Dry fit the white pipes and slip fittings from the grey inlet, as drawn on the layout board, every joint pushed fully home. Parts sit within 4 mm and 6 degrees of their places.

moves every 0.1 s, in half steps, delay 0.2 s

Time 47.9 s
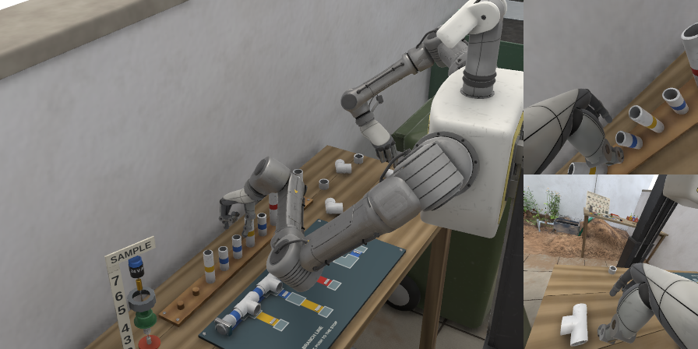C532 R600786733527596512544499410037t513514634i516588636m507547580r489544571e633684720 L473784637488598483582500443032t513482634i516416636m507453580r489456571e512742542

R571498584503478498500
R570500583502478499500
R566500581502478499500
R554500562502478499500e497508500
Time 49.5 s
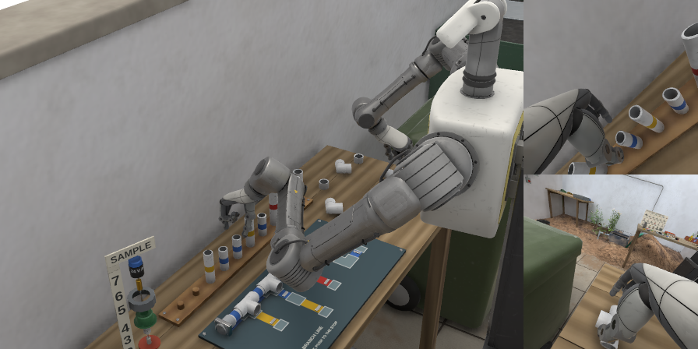C532 R610794741518595525582499442037t513514634i516588636m507547580r489544571e636687719 L473784637488598483582500443032t513482634i516416636m507453580r489456571e512742542

hold
hold
R500496497 L501498494
R499496496 L500498493
R499496496
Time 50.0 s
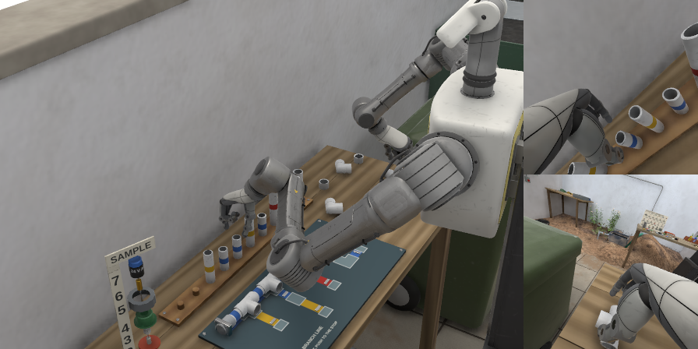C532 R610793741518595525582499442037t513514634i516588636m507547580r489544571e636687719 L473784637488598483582500443032t513482634i516416636m507453580r489456571e512742542

R500496497
hold
hold
R500512497t500501500i500497500 L500514497t501495500i500504500
R502528499t500502500i500495500 L500530497t501493500i500505500
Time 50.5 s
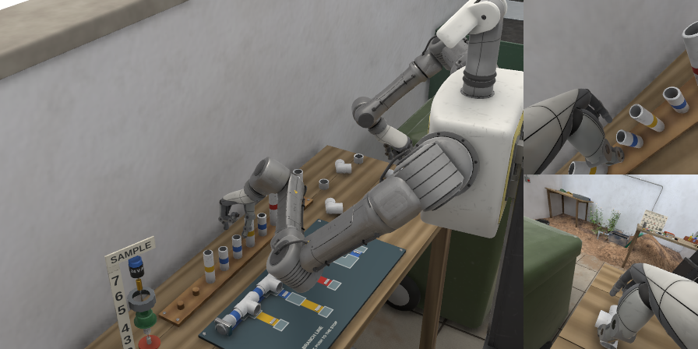C532 R610793741518595525582499442037t513514634i516588636m507547580r489544571e636687719 L472784636488598483582500443032t513482634i516416636m507453580r489456571e512742542

R502542499 L500542497i500505500
R500548497t501502500i500495500 L502548499t501496500i500505500
R502542496t501502500i500494500 L502542499t501497500i500505500
R502528496t501503500i500494500e482520496 L500530497t501497500i500505500
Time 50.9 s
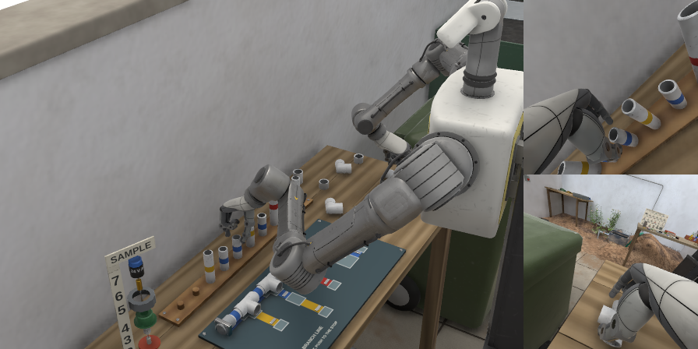C532 R610800742518595525582499442033t513516634i516583636m507547580r489544571e634691719 L472792636488598483582500443023t514476634i517421636m507453580r489456571e513743542

R499514496501498502500t501503500i500494500 L502516496t501496500i500506500
Rt501504500i500494499 Lt501496500i500506500
Rt501504500i500494499 Lt500501500i500506500
Rt501504500i500495500 Li500506500
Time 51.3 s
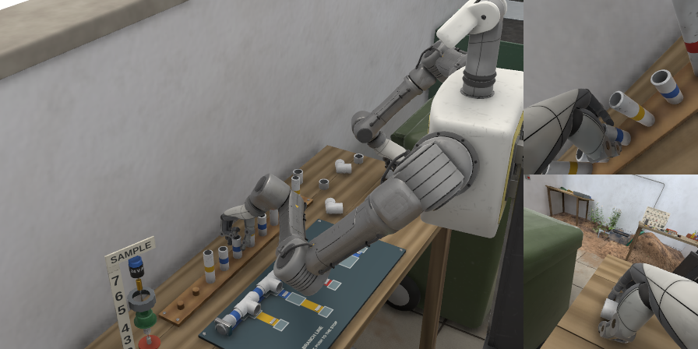C532 R609806741518595525582500443025t513519634i517575636m507547580r489544571e631696718 L472798636488598483582500443015t515472634i517429636m507453579r489456571e516745543

Rt501504500 Li500504500
Rt501504500i500496500 Lt501494499i501506498r500500499
Rt500501500i500498500 Lt501487497i501510496m500500497r500500497
R502494499t500505499i500493498m500500499r500500499 L500496497t501483496i502513495
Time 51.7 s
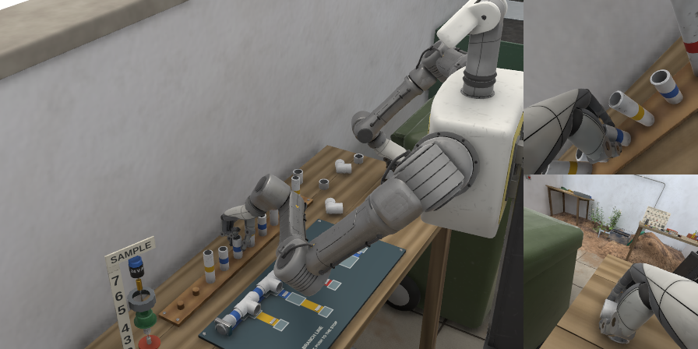C532 R609806741518595525582500443020t514523634i517571636m507547580r489544571e631696718 L472798636488598483582500443015t515474634i517433636m507453579r489456571e516745543

R502476499t501511498i502488497m500500496r500500497 L500480497t501485497m500500497r500500497
R499454496500502500500t501515497i502486496 L502460496502500499500t501486497m500500497r500500497
R494442485500504500500t501514497m500500496r500500497 L516450491503500498500t501486497i502513496m500500497r500500497e487492492
R483442473500510500500t501516497i501486496m500500497r500500497 L531448485505500496500t501486497m500500497r500500497e491498484
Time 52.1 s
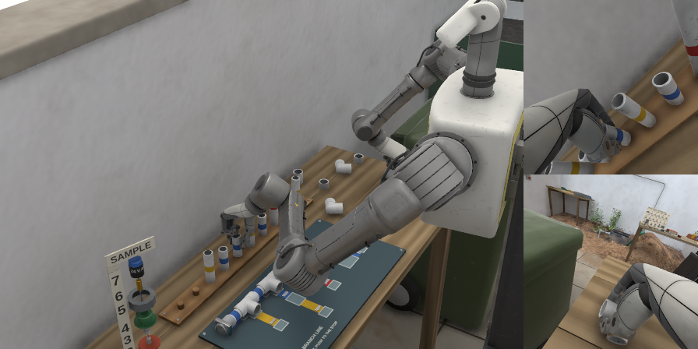C532 R609803742518595525582500443018t514524634i517569635m507547578r489544569e632694718 L472795637488598483582500443012t515471634i517434635m507453576r489456568e515745542

R463454453500520500500t501515497i502486496m500500497r500500497 L551458478508500494500t501486497m500500497r500499497e504512475
R446470433500528500500t501515497m500500497r500500497 L567470474511500492500t501486497m500500497r500499497e518524467
R434480419499532498500t501515497m500500497r500501497 L582486470515500489500t501486497m500500497r500499497e531532461
R429484416499536498500t501515497m500500497r500501497 L592498470517500485500t501486497m500500497e540538456
